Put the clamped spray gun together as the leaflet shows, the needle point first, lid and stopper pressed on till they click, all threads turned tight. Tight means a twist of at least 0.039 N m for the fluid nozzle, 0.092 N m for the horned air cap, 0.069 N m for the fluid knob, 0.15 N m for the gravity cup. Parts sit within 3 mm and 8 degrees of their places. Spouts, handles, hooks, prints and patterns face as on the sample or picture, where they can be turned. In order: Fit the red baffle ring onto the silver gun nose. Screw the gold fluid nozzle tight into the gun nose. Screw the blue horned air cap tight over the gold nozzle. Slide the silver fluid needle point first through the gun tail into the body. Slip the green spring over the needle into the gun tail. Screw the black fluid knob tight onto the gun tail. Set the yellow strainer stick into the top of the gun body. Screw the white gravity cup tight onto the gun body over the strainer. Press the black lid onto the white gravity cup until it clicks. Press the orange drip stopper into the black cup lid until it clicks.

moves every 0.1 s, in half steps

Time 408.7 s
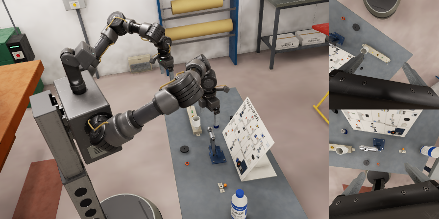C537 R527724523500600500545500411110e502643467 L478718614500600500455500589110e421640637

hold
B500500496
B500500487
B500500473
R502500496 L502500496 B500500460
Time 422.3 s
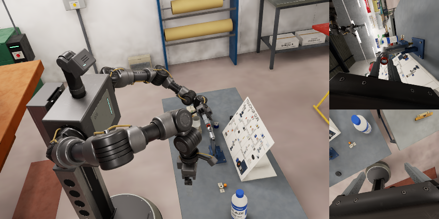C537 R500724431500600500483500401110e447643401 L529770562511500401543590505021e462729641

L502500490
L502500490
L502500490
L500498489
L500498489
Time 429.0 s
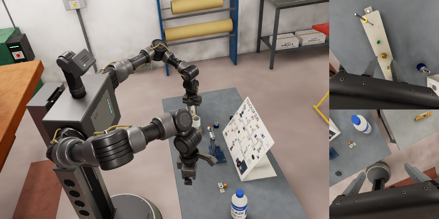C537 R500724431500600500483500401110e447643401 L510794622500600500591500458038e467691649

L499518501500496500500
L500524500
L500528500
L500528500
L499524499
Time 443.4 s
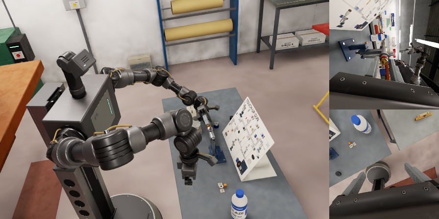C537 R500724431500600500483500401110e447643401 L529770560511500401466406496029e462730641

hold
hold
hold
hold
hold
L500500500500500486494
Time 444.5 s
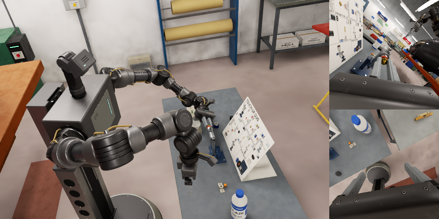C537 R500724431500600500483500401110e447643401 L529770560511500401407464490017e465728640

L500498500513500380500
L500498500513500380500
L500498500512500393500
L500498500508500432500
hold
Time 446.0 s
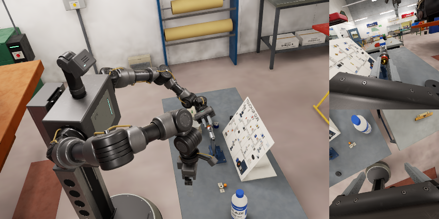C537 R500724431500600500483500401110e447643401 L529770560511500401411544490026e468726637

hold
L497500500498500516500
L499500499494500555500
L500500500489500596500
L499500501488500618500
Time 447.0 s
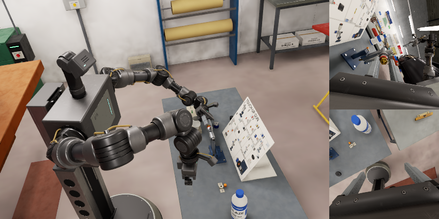C537 R500724431500600500483500401110e447643401 L529770560511500401448415494029e463729641

L500500500494500566500
L500500500498500527500
L500500500
L500500500500500500483
hold
hold
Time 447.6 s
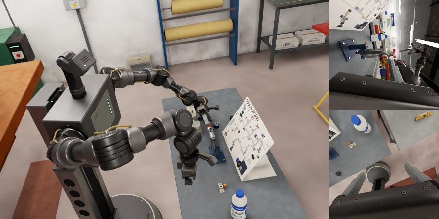C537 R500724431500600500483500401110e447643401 L529770560511500401467406496022e463729641

hold
hold
hold
L500498500500500486492
L500498500504500444500
L499498499510500403500
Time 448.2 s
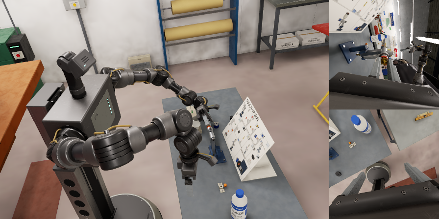C537 R500724431500600500483500401110e447643401 L529770560511500401454412495019e463729641

L499498499513500383500
L499498499513500380500
L499498499513500377500
L499498499513500377500
L499498499513500377500
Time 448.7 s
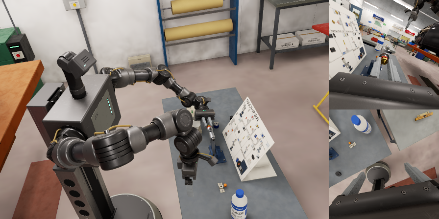C537 R500724431500600500483500401110e447643401 L529770560512500401401494488019e466727639

L499498499510500391510
L499498499508500435500
L497498500504500475500
L497498500
L500500500498500516500
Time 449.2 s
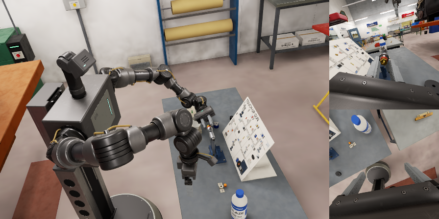C537 R500724431500600500483500401110e447643401 L529770560511500401411544490029e468726638

L500500500493500556500
L500500500489500596500
L499500501487500617500
L499500501487500623500
L500500500487500620500
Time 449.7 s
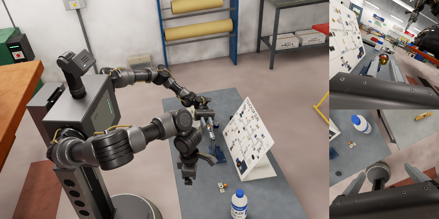C537 R500724431500600500483500401110e447643401 L529770560511500401405471489029e465727640

L500500500487500623500
L500500500487500620500
L500498500488500607500
L500500500492500565500
hold
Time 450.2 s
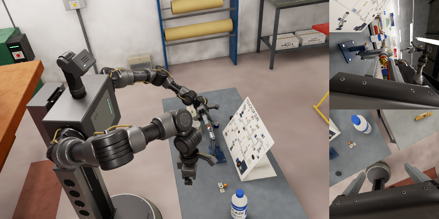C537 R500724431500600500483500401110e447643401 L529770560511500401465407496029e462730641

L500500500500500503500
L500500500500500500483
hold
hold
hold
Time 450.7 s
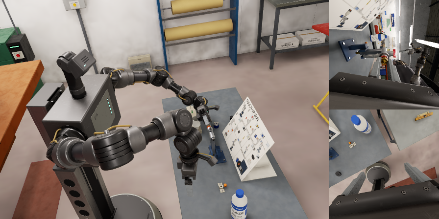C537 R500724431500600500483500401110e447643401 L529770560511500401466406496017e462730641

hold
hold
L500498500502500484500
L500498500507500444494
L500498500511500404500
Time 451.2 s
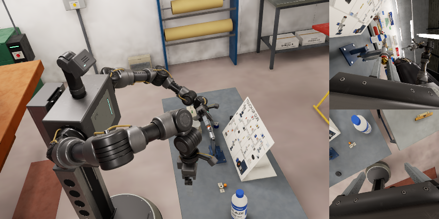C537 R500724431500600500483500401110e447643401 L529770560511500401445417493017e462729641

L500498500513500383500
L500498500512500379500e519488488
L499496499512500379500
L499496499512500379500
L499496499513500380500
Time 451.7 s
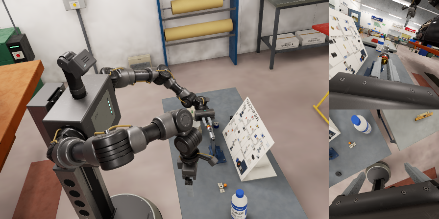C537 R500724431500600500483500401110e447643401 L529770560512500401401505488017e466727639

L499496499512500393500
L499496499508500432500
hold
hold
hold
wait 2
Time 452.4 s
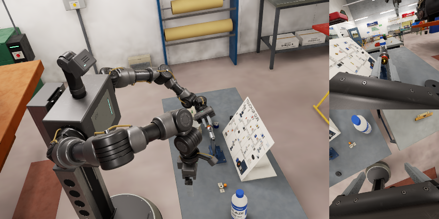C537 R500724431500600500483500401110e447643401 L529770560512500401411544489017e468726637

hold
L496496498
hold
hold
L496496498499502499512
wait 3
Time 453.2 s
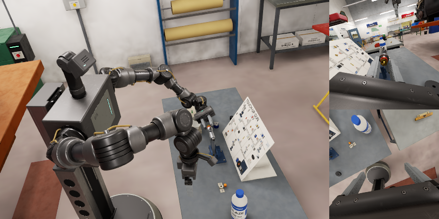C537 R500724431500600500483500401110e447643401 L529770559511500401411544490029e468726637

L500502500498500516500
L500502500493500556500
L500500500489500596500
L500498500487500617500
L499498501488500621500
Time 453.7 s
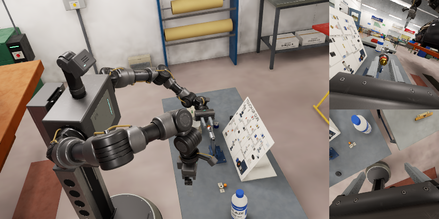C537 R500724431500600500483500401110e447643401 L529770559511499401402481489029e466727639

L499500501487500623500
L500500500488500621500
L500500500487500620500
L500498500488500607500
L499500501492500565500
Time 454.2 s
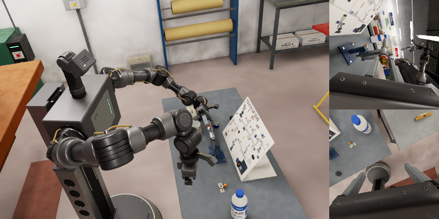C537 R500724431500600500483500401110e447643401 L529770559512500401462408496029e462729641

L500498500496500525500
hold
L500500500500500500483
L500500500
hold
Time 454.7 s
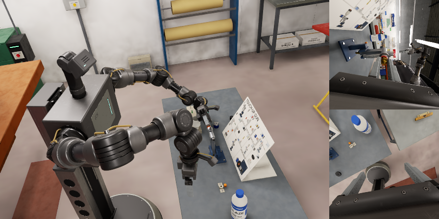C537 R500724431500600500483500401110e447643401 L529770560512500401467406496019e462730641

hold
L499496499502500484500
L499496499507502444492
L499496499510502403500
L499496499512500382500
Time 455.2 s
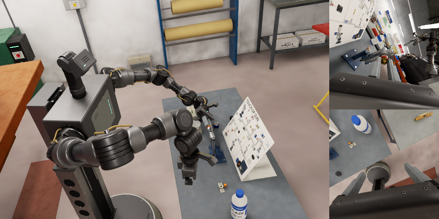C537 R500724431500600500483500401110e447643401 L529770560511500401430429492019e463728641

L499496499512500379500
L499494499512500379500
L499494499513500377500e520488486
L499494499513500377500
L499494499510502391510
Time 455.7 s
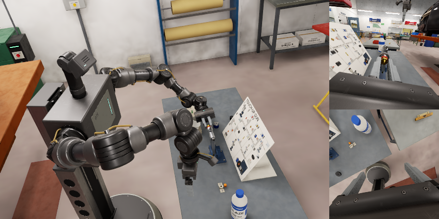C537 R500724431500600500483500401110e447643401 L529770559512501401404525489019e467726638

L496494498506502434500
hold
L497502500500500497500
L500502500497500514500
L500502500493500556500
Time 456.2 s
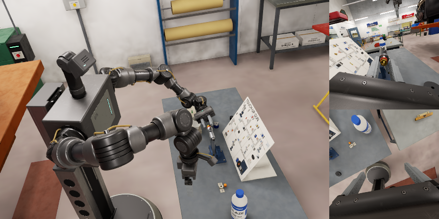C537 R500724431500600500483500401110e447643401 L529770559511500401408538489029e468725637

L500502500490500597500
L500500500488500616500
L499500501487500620500
L499500501487500623500
L500500500487500623500
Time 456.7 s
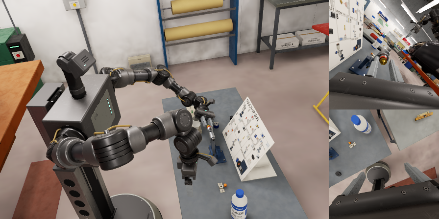C537 R500724431500600500483500401110e447643401 L529770559511500401419443491029e465728640

L500498500485500621500
L500500500488500607500
L500500500494500566500
hold
hold
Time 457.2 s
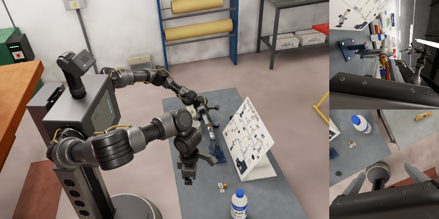C537 R500724431500600500483500401110e447643401 L529770559511500401466406496029e462729641

L500500500500500500483
hold
hold
hold
hold
hold
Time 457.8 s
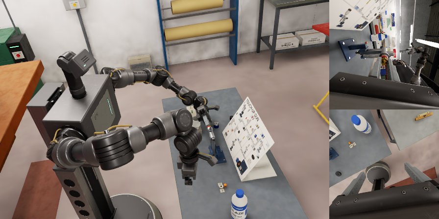C537 R500724431500600500483500401110e447643401 L529770559511500401467406496017e462730641

L500496500500500486494
L500496500504500444500
L500496500510500403500
L500494500512500382500
L500494500513500377500
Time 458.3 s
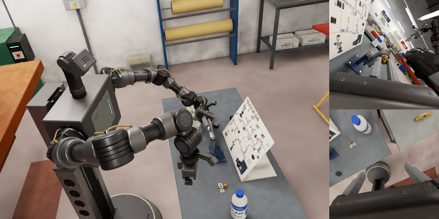C537 R500724431500600500483500401110e447643401 L529771559511501401417445490017e464728640

L500494500512500379500
L499494499512500379500
L497494500512500376500e520492484
L497494500510502391500
L497494500505502432500
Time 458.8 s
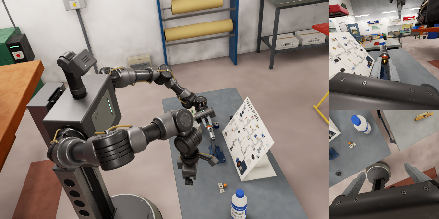C537 R500724431500600500483500401110e447643401 L529771559511501401408539490017e468726637

hold
L496494498499500496500
hold
hold
L497498500500500500500
hold
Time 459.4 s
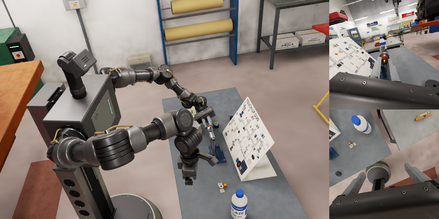C537 R500724431500600500483500401110e447643401 L529771559512501401411544490017e469725637

hold
hold
hold
L497498500500500500512
hold
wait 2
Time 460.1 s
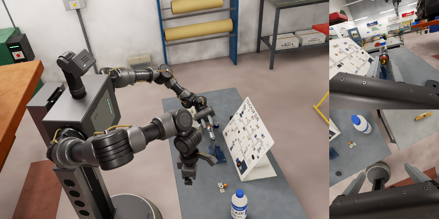C537 R500724431500600500483500401110e447643401 L529770559512501401411544490029e469725637

hold
hold
L500500500495500527500
L497496500489500570500
L497496500487500606500
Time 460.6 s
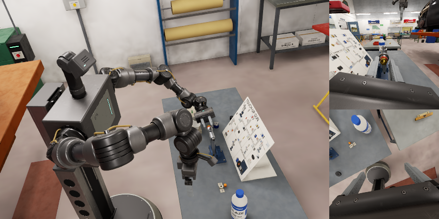C537 R500724431500600500483500401110e447643401 L529770559512500401402516489029e468726638

L499496501487500620500
L499500501487500620500
L500500500485500621500
L500500500487500620500
L500498500487500623500
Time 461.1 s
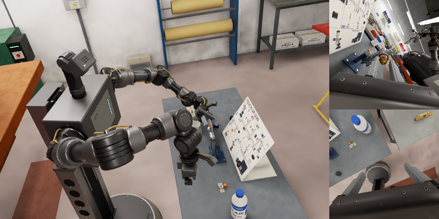C537 R500724431500600500483500401110e447643401 L529770559512500401437423493029e464728640

L500498500490500597500
L500500500494500552500
hold
hold
L500500500500500500483
hold
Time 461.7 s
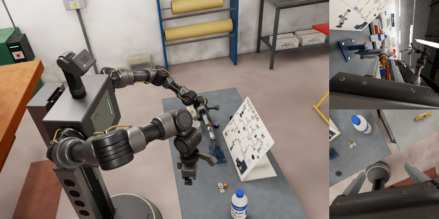C537 R500724431500600500483500401110e447643401 L529770559512500401466406496029e462729641

hold
L497496500
hold
L497496500499502499492
L497496500502502473500
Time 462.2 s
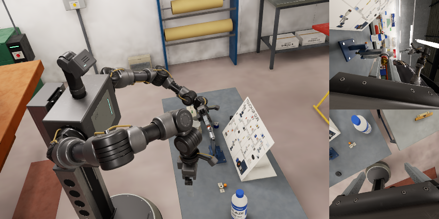C537 R500724431500600500483500401110e447643401 L529770559511500401466406496019e462729641

L497496500508500429500
L497496500510500394500
L497496500513500380500
L497496500513500377500
L497496500514502374500
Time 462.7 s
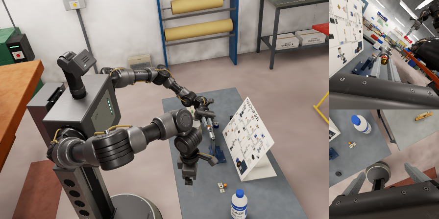C537 R500724431500600500483500401110e447643401 L529770559512500401406469489019e465727640

L497496500513502377500
L497496500513502377500e520490484
L497496500510500400510
L497496500506500445500
hold
